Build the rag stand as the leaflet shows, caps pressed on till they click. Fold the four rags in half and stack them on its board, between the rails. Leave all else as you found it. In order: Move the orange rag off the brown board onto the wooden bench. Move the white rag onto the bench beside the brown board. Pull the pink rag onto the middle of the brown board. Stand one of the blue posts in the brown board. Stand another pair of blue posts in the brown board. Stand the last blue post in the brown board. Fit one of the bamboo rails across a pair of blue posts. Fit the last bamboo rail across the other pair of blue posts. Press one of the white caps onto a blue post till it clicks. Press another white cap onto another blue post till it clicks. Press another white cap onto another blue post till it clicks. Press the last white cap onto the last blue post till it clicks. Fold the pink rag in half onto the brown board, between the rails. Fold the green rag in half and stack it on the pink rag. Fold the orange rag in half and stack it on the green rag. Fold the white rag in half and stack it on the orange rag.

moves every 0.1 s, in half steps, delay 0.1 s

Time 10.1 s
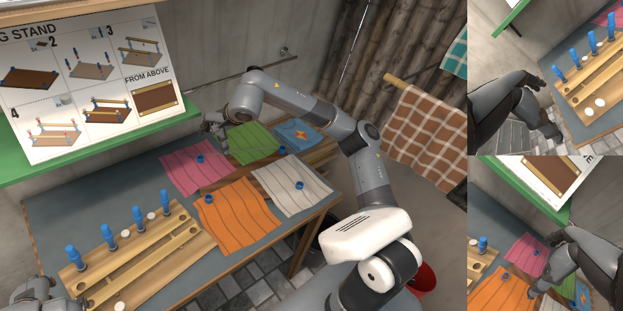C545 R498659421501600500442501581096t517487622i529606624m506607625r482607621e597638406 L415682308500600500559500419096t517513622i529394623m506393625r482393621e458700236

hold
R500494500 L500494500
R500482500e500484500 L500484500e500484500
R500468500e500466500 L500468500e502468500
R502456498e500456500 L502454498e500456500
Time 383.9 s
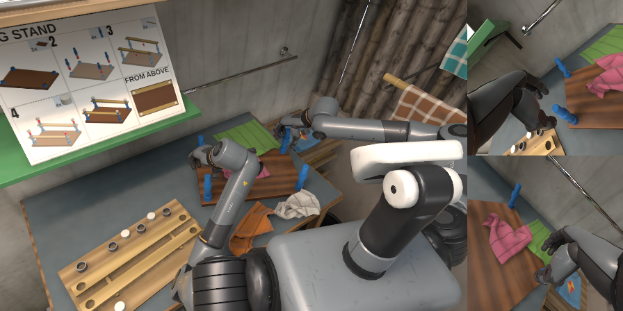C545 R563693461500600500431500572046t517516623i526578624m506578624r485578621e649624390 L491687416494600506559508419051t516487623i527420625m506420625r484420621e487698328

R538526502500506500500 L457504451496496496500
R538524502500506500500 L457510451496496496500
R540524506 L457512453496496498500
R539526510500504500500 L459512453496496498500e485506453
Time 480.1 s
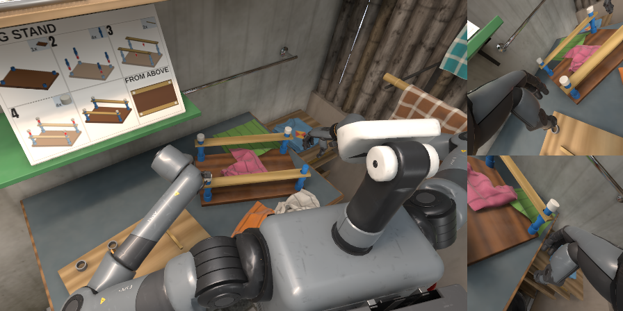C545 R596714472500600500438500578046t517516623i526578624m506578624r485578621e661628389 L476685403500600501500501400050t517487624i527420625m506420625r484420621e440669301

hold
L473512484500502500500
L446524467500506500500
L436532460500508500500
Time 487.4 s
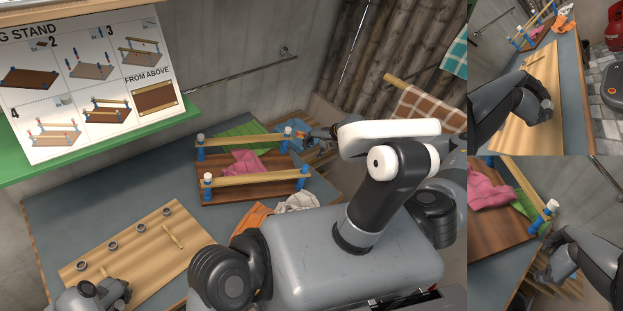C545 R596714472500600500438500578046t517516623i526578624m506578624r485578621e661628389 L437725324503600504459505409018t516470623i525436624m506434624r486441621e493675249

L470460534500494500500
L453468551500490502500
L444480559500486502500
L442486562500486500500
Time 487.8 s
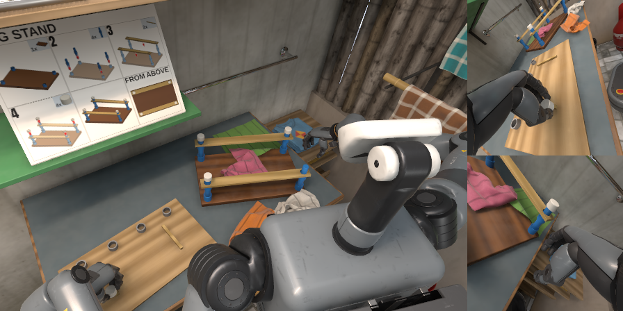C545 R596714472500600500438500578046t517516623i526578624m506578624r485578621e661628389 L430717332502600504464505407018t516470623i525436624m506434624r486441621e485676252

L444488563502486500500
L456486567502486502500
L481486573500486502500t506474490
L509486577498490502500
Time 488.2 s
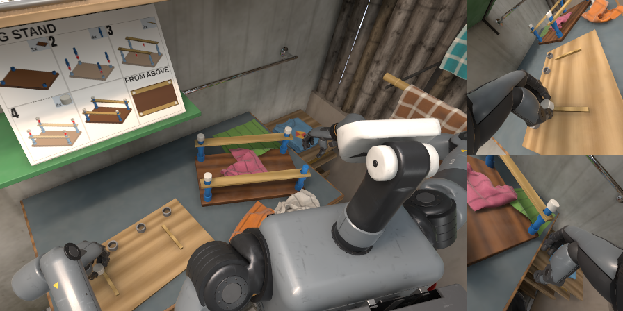C545 R596714472500600500438500578046t517516623i526578624m506578624r485578621e661628389 L419715346502600505474505404018t516470623i525436624m506434624r486441621e473679260

L533486574498492502500
L548488571498494502500
L552488569498494502500
L552488569496494502500
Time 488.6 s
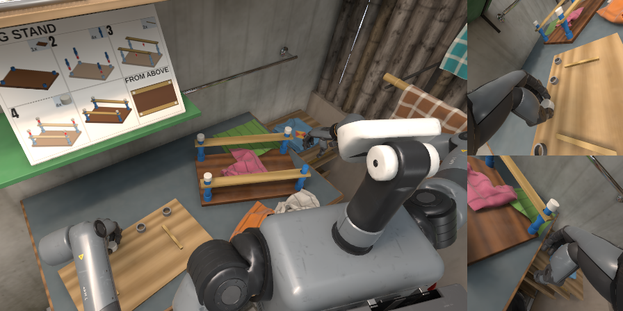C545 R596714472500600500438500578046t517516623i526578624m506578624r485578621e661628389 L426712363501600503479503402018t517470623i525435624m506434624r486441621e468681267

L552486569498494502500
L554484564498494500500
L559478554498494500500e490514533
L565470544e494514530
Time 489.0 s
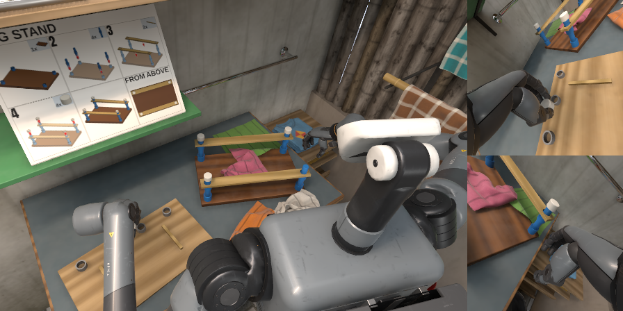C545 R596714472500600500438500578046t517516623i526578624m506578624r485578621e661628389 L437709377500600500484500401018t518470623i525435624m506434624r486441621e464683273

L570466538502496500500
L570464534502494500500
L570464534500494500500
L568464534500496500500
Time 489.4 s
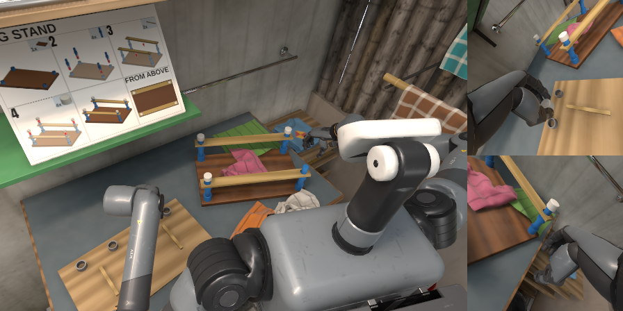C545 R596714472500600500438500578046t517516623i526578624m506578624r485578621e661628389 L452701386499600500488500401018t518470623i525435624m506434624r486441621e462686280

L568464534500496498500
L562466532500496498500t503475490i499517494e516534563
L549474525502496500500e575574585
L539480520e601576590
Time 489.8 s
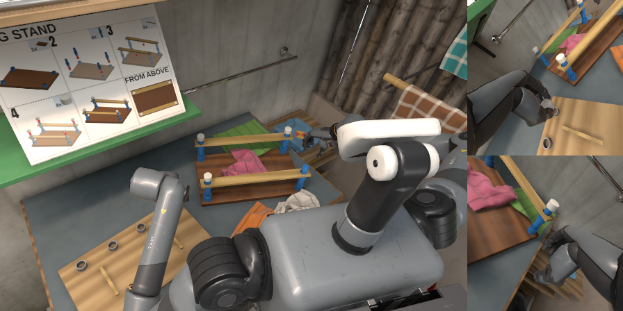C545 R596714472500600500438500578046t517516623i526578624m506578624r485578621e661628389 L466694393500600500492500400018t517470623i525435624m506434624r486441621e461689290

L537482518500498500500e581548577
L529484514e549522553
L514492505e518508525
Le503502508
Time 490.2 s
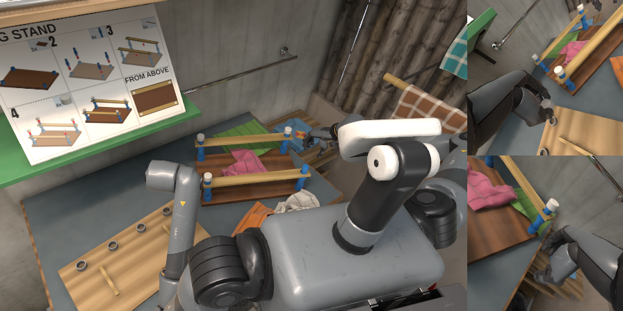C545 R597714472500600500438500578046t517516623i526578624m506578624r485578621e661628389 L473690397500600501493501400018t517470623i525435624m506434624r486441621e478701306

hold
hold
L531488516500496500500e512502529
L560476530e515502551
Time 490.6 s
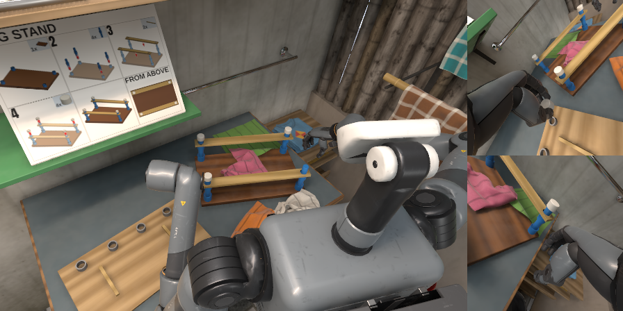C545 R596714472500600500438500578046t517516623i526578624m506578624r485578621e661628389 L474690396500600500494500400018t517470623i525435624m506434624r486441621e478701307

L576476535500496500500e511500553
L578486533
L578494531
L580496529502500500500
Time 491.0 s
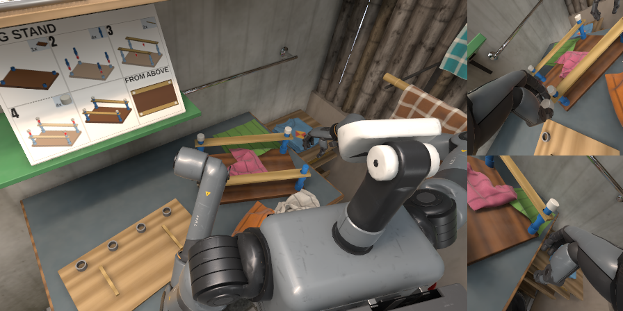C545 R596714472500600500438500578046t517516623i526578624m506578624r485578621e661628389 L490686404500600500496500400018t517470623i525435624m506434624r486441621e481701317

L580498529
L580498531504500498500
L580500531
L580500531e509490543
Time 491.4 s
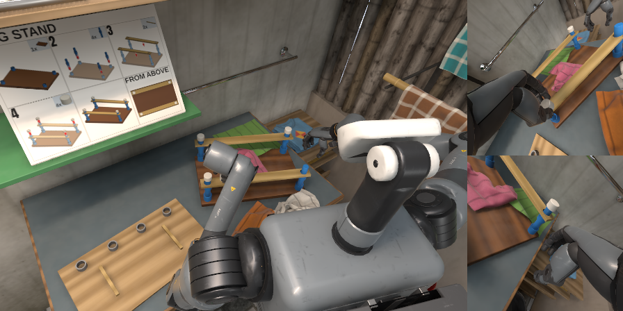C545 R596714472500600500438500578046t517516623i526578624m506578624r485578621e661628389 L508685411500600502496502400018t517470623i525435624m506434624r486441621e484701326

L578498531502502500500e497484548
L578498529e503484548
L580500529502500498500e501480552
L578500531e503478552
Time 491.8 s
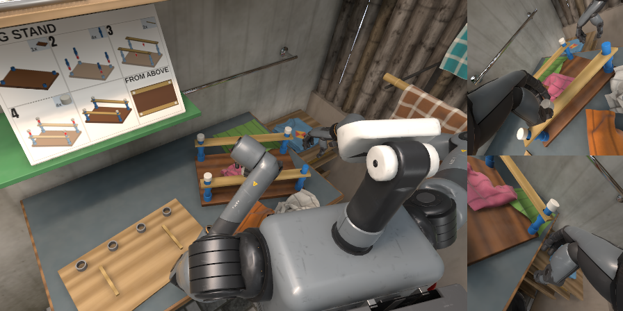C545 R596714472500600500438500578046t517516623i526578624m506578624r485578621e661628389 L525685418499600503496503400018t517470623i525435624m506434624r486441621e486698336

L578500531502500498500e500472556
L580498529t505476491e498466560
L580500529e502464560
L580502527502500500500e504458560
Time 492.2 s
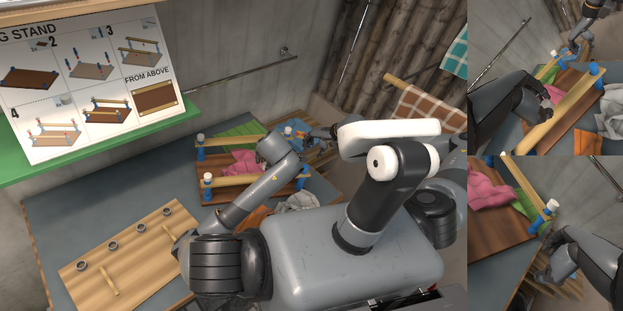C545 R596714472500600500438500578046t517516623i526578624m506578624r485578621e661628389 L543685425500600504496504400018t517470623i525435624m506434624r486441621e486691349

L581506523e504452560
L581508519e510452559
L583510517e514446559
L581510517e516440557
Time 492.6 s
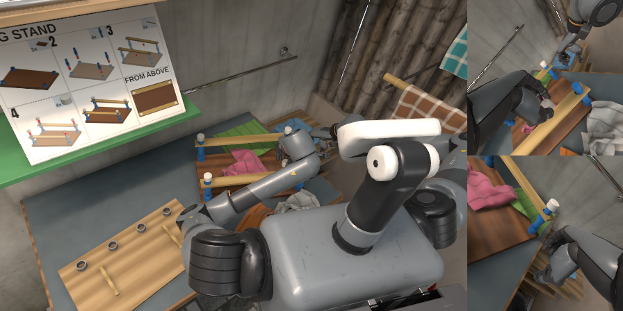C545 R596714472500600500438500578046t517516623i526578624m506578624r485578621e661628389 L561687430499600505496505400018t518470623i525435624m506435624r486441621e488681363

L571512516e517440549
L561514514e520448539
L545514511e521470523
L530512508e519490509
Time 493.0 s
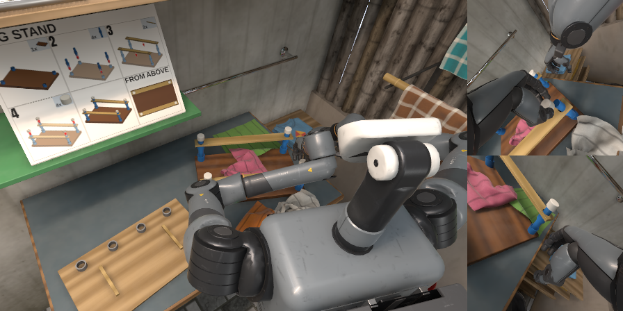C545 R596714472500600500438500578046t517516623i526578624m506578624r485578621e661628389 L576690433499600505496505400018t518470623i525435624m506435624r486441621e492669374

L516506505t502475491m500511496
hold
hold
L498500498500500498500
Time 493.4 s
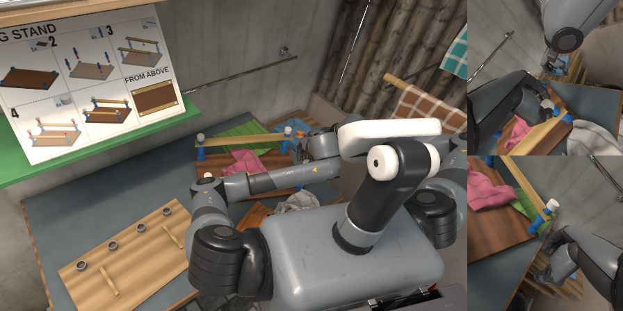C545 R596714472500600500438500578046t517516623i526578624m506578624r485578621e661628389 L579691434499600505496505400018t517470623i525436624m506435625r486441621e495667375

hold
L500500500
L500500500504500500500
L500502498508500502500
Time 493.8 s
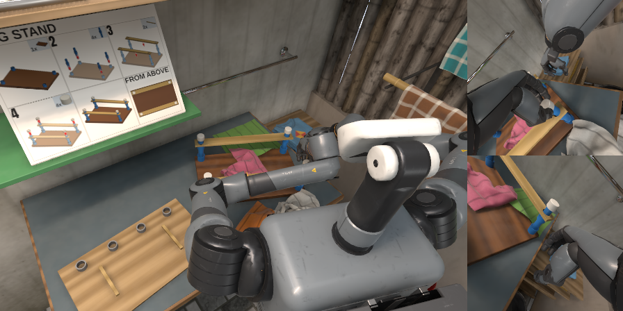C545 R596714472500600500438500578046t517516623i526578624m506578624r485578621e661628389 L579691434500600505496505400018t517470623i525436624m506434625r486441621e495667375

L500504498
L500506498
L500508500
L500508500
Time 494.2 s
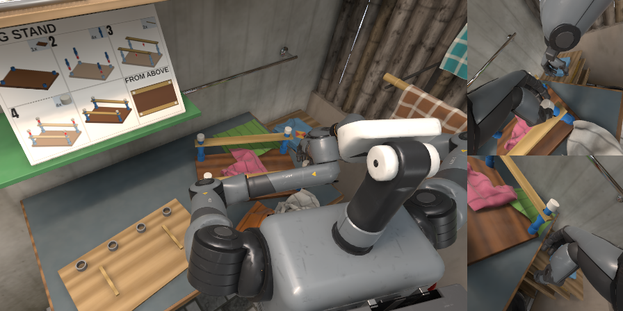C545 R596714472500600500438500578046t517516623i526578624m506578624r485578621e661628389 L579692434499600509496508400018t517470623i525436624m506434625r486441621e495668375

L500506500
L500506500
L500506498
L500508498
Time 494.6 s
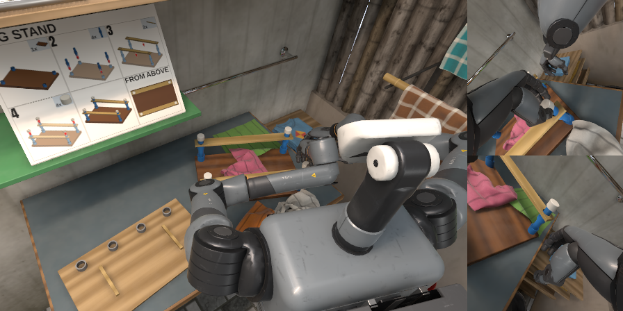C545 R596714472500600500438500578046t517516623i526578624m506578624r485578621e661628389 L579693434499600509496508400018t517470623i525436624m506434625r486441621e494668374

L500508500
L498508500
L500506500
L500506500
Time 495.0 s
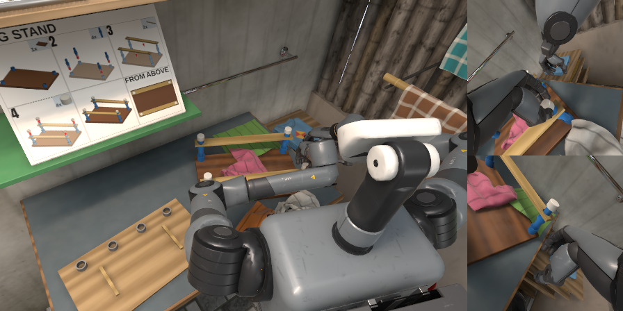C545 R596714472500600500438500578046t517516623i526578624m506578624r485578621e661628389 L579695434499600509496508400018t517470623i525436624m506434625r486441621e494669374

L500508498
L500510498
L500512500t505476491m500512495
L500512500
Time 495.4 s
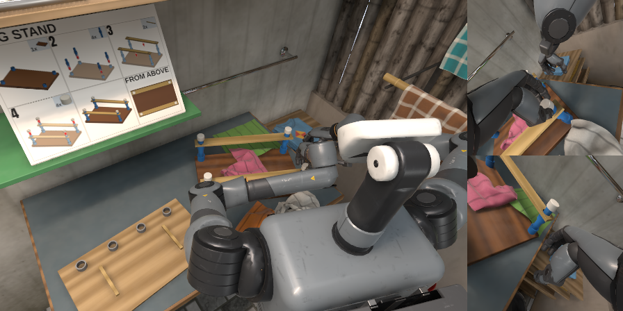C545 R596714472500600500438500578046t517516623i526578624m506578624r485578621e661628389 L579696434499600509496509400018t517470623i525436624m506435624r486441621e494669374

L500500500500500500500
hold
hold
hold
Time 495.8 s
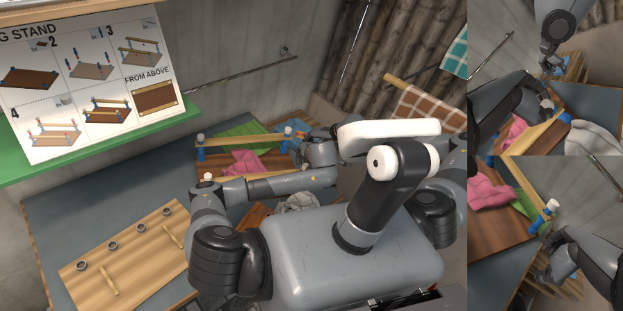C545 R596714472500600500438500578046t517516623i526578624m506578624r485578621e661628389 L579696434499600509496509401018t518470623i525436624m506435624r486441621e494670374

hold
hold
L500502500498500500500t502480493i499513496m500508497
Lt501492498i500505499m500503499
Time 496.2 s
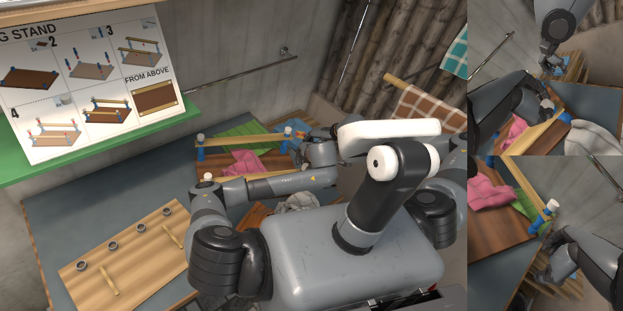C545 R596714472500600500438500578046t517516623i526578624m506578624r485578621e661628389 L579696434499600509496509400018t518470623i525436624m506435624r486441621e494669374

Lt500501500i500499500m500499500
Lt500501500i500499500m500499500r500498500
Lt500501500i500499500m500498500r500497500
Lt500502500i500498500m500498500r500497500
Lt500505500i500495500m500495500r499494500
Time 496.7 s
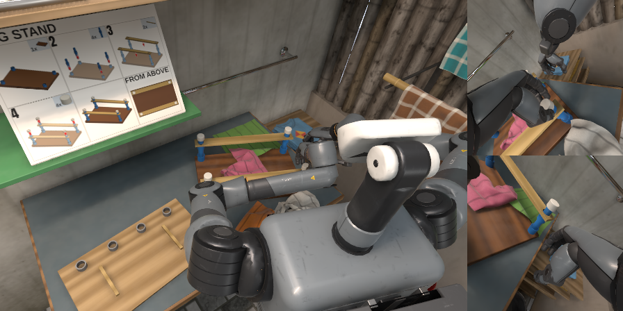C545 R596714472500600500438500578046t517516623i526578624m506578624r485578621e661628389 L579696434499600508496508400023t518473623i525434625m506433624r486439621e494669374

Lt500511500i501489500m500489500r499488500
Lt499510500i501491500m500491500
Lr499489500
hold
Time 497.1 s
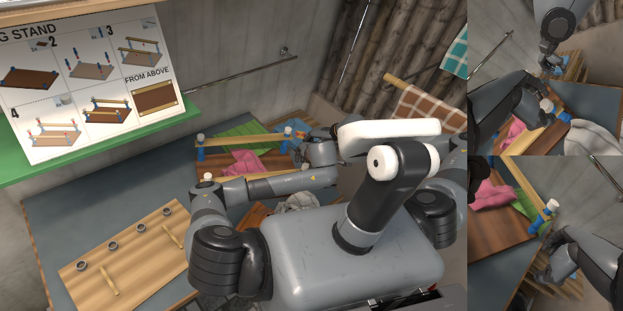C545 R596714472500600500438500578046t517516623i526578624m506578624r485578621e661628389 L579696434499600508496508400043t517483623i526424625m506423624r485427621e494670374

hold
Lr500499500
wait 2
Rt500495500i501505500m500505500r500505500 L500484500
Rt500493500i501507500m500507500r499507500 L498468500
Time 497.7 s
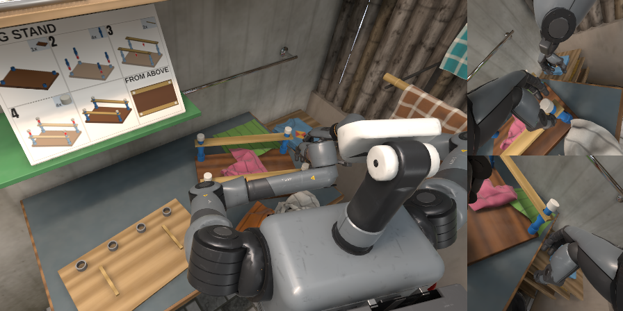C545 R596714472500600500438500578046t517516623i526578624m506578624r485578621e661628389 L579696434499600508496508400045t517484623i526423625m506422624r485422621e494670374

L492452498502500500500e493478512
L480446499e479460521
L462456500e459468511
L442474498500502500500
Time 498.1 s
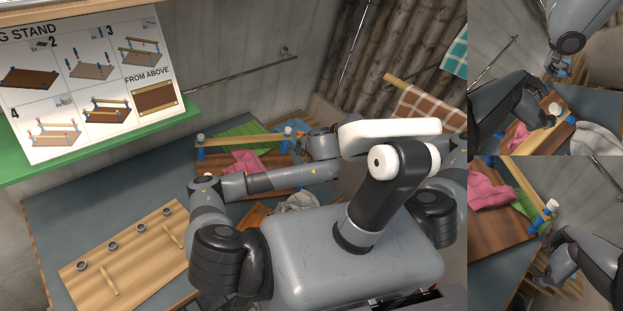C545 R596714472500600500438500578059t517509623i527584624m506585624r484585621e661628389 L577687434499600509496509401045t517484623i526423625m506422624r485422621e492665376

L432486498
L430492498
L432494498498502500500
L434494498
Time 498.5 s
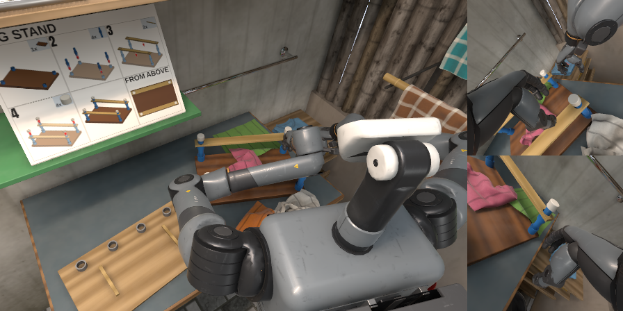C545 R596714472500600500438500578059t517509623i527584624m506585624r484585621e661628389 L563683434500600510495510401045t517484623i526423625m506422624r485422621e480664373

R494500494500496500500 L432492500e443498474
R485502487500490500500 L432494498500502498500e442496470
R475502478500482500500 L432494498e450506465
R470502472500478500500 L432494496e458512461
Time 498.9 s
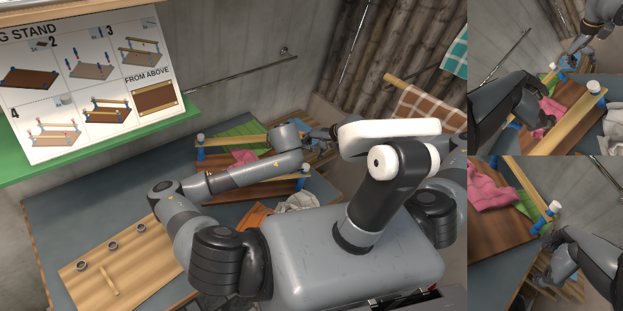C545 R594715470500600500434500575059t517509623i527584624m506585624r484585621e661628389 L547681433501600509493509401045t517484623i526423625m506422624r485422621e465665365

R468502470500478500500 L432496494
R468504470500478500500 L432498492
R462504470500476500500 L433500490
R454504471500478500500 L433502488
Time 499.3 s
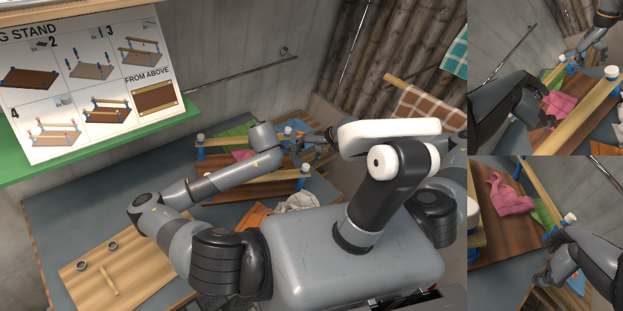C545 R588715465500600500423500564059t517509623i527584624m506585624r484585621e660627390 L534680432501600509493509401045t517484623i526423625m506422624r485422621e458666358

R447502477500482498500 L433502486
R445502481500486500500 L433502486
R443502482500488500500 L433502488
R443502484500490500500 L435502488
